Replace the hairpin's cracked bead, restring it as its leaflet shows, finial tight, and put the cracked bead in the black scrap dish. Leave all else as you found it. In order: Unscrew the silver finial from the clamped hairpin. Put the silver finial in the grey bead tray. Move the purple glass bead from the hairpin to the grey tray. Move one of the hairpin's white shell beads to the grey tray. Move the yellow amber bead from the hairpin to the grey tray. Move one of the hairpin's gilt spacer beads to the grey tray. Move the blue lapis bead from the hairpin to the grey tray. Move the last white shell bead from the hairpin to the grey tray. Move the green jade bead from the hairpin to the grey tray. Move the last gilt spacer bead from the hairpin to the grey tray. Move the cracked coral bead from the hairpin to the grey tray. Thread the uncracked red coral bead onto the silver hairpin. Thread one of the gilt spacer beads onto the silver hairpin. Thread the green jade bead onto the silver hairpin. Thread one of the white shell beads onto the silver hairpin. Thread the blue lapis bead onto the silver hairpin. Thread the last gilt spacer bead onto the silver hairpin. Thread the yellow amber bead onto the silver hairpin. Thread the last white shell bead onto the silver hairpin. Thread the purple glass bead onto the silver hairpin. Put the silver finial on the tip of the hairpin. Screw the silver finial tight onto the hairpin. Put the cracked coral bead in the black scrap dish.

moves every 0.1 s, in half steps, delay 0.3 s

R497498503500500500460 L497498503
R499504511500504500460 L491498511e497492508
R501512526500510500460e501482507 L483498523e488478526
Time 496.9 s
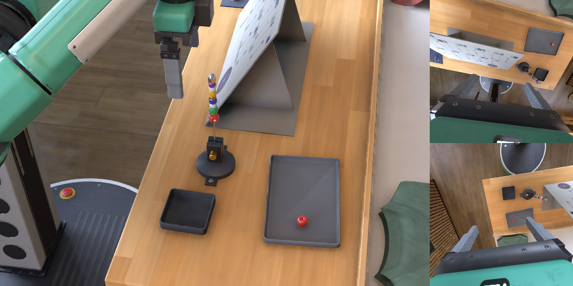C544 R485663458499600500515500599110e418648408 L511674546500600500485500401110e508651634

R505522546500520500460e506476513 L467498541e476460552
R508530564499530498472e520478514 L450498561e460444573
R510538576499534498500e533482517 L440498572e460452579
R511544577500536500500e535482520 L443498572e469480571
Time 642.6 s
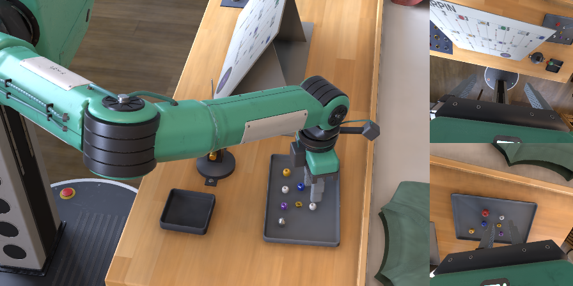C544 R538753476499600500519500402031e464668429 L494674567500600500485500401110e497639658

hold
R498506501
R500516500
R500524500
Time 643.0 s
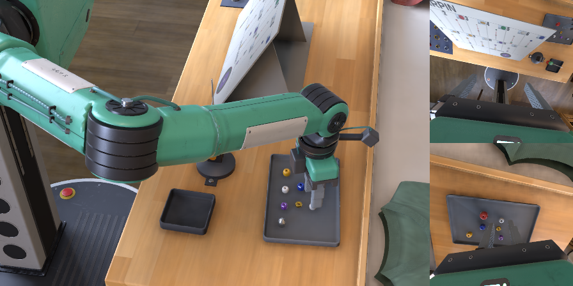C544 R538755476500600500519500402031e464669429 L494674567500600500485500401110e497639658

R498524501
R498520501
R498514501
hold
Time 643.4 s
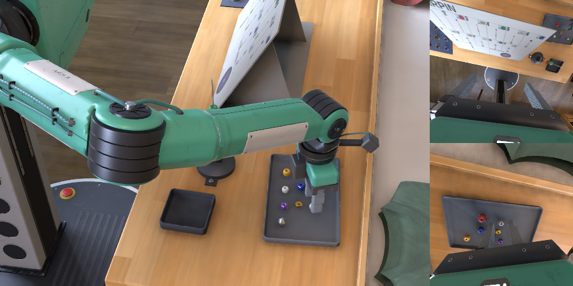C544 R538759476500600500519500402031e464671429 L494674567500600500485500401110e497639658

hold
R498498501500500500478
hold
hold
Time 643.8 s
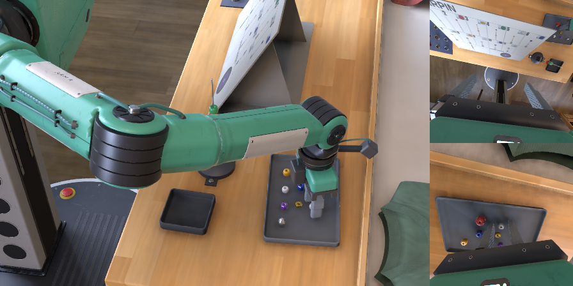C544 R539762476500600500519500402031e465672429 L494674567500600500485500401110e497639658

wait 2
R496498501500500500497
R496498501500500500504
R498496501
hold
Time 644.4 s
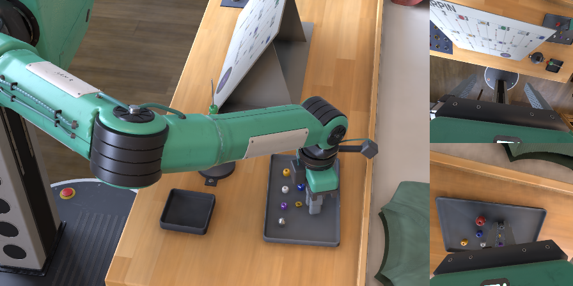C544 R538762476500600500519500402012e465672429 L494674567500600500485500401110e497639658

hold
R498492501
R497484500
R497474500
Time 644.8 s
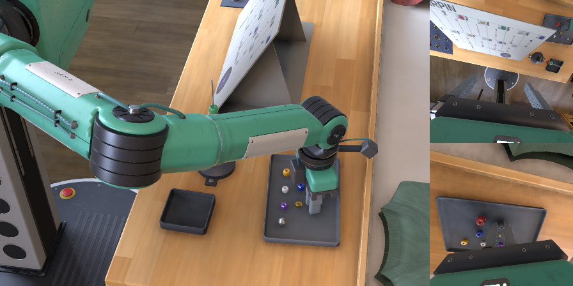C544 R538761476500600500519500402012e465672429 L494674567500600500485500401110e497639658

R497462503
R487442509
R473426515e485460495
R455414525e477452491
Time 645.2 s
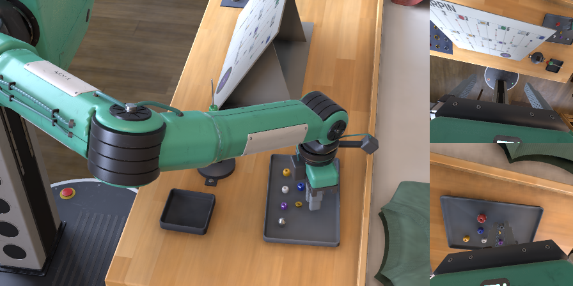C544 R538757476500600500519500402012e464670428 L494674567500600500485500401110e497639658

R441412535e471454488
R433412539e472458489
R433412539e471458491
R434412540e472460492
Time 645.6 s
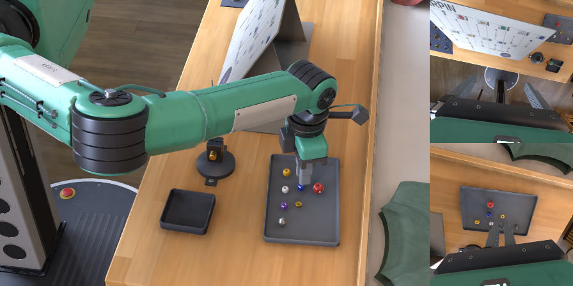C544 R530740481501600500519500402012e458660426 L494674567500600500485500401110e497639657

R434412540e473458496
R434414540
R433412539
R433412539
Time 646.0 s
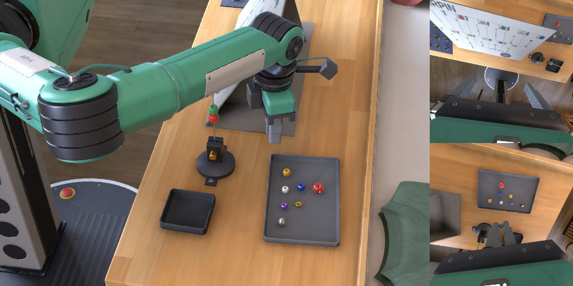C544 R516721489500600500519500402012e451651423 L494674567500600500485500401110e497639658

R433416542
R431438551e486462512
R434466559e497468515
R452492546e506484513
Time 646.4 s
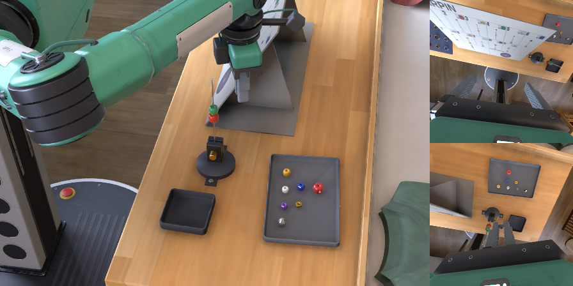C544 R502703497500600500519499402012e445643423 L494674567500600500485500401110e497639657

R475510526e509496508
R489512512
hold
hold
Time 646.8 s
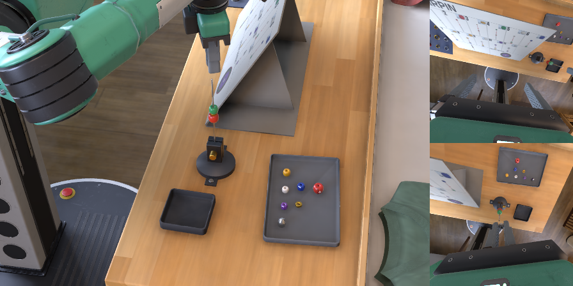C544 R492700506500600499519499402012e445638426 L494674568500600500485500401110e497639657

hold
R498510501
R501524502
R501526502
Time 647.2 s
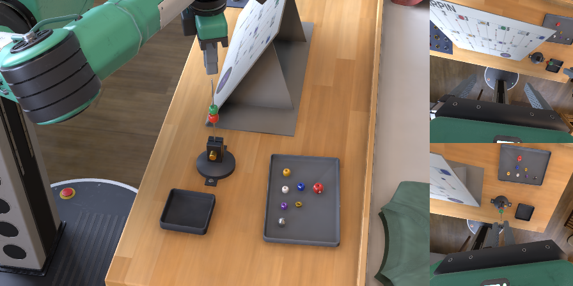C544 R492701506500600500519500402012e445638426 L494674567500600500485500401110e497639657

R500518500
R497516500
R496520501
R498532501
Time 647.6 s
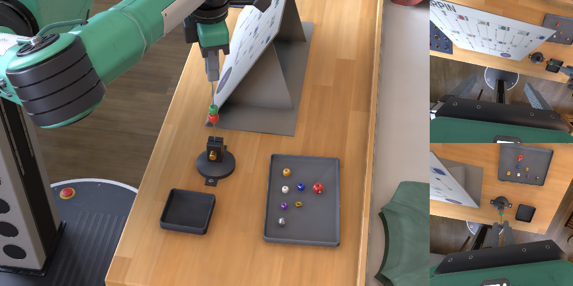C544 R492706506500600500519500402012e446640426 L494674567500600500485500401110e497639657

R500544500
R498552501
R498552501e515516503
R498544501
